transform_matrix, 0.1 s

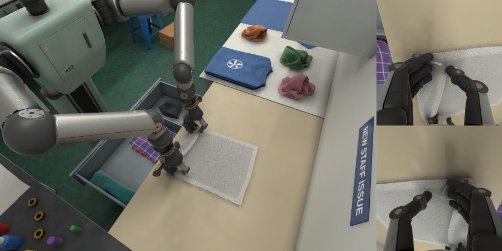R 603 -98 808, 22 2 -98, -98 1 -22, 28, tips 0 -23 145, 23 22 147, 0 23 146, -23 26 147. L 573 122 808, 21 -2 -98, 98 0 21, 24, tips 0 21 145, 23 -20 147, 0 -20 146, -23 -20 146. Base. Camera 832 -359 1592, -32 49 -81, 87 49 -4
right matrix: -0.006 -0.975 0.221 0.603 -1.000 0.011 0.021 -0.098 -0.023 -0.220 -0.975 0.808; gripper: 0.028; thumb: 0.000 -0.023 0.145; index: 0.023 0.022 0.147; middle: 0.000 0.023 0.146; ring: -0.023 0.026 0.147
left matrix: 0.001 0.979 0.206 0.573 1.000 0.003 -0.018 0.122 -0.018 0.206 -0.978 0.808; gripper: 0.024; thumb: 0.000 0.021 0.145; index: 0.023 -0.020 0.147; middle: 0.000 -0.020 0.146; ring: -0.023 -0.020 0.146
base: 0.000 0.000 0.000

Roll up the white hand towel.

right matrix: -0.005 -0.970 0.245 0.605 -1.000 0.011 0.021 -0.098 -0.023 -0.245 -0.969 0.808; gripper: 0.037; thumb: 0.000 -0.027 0.145; index: 0.023 0.024 0.147; middle: 0.000 0.028 0.146; ring: -0.023 0.028 0.147
left matrix: 0.002 0.972 0.236 0.575 1.000 0.003 -0.018 0.122 -0.018 0.236 -0.972 0.808; gripper: 0.037; thumb: 0.000 0.027 0.145; index: 0.023 -0.025 0.147; middle: 0.000 -0.029 0.146; ring: -0.023 -0.027 0.146
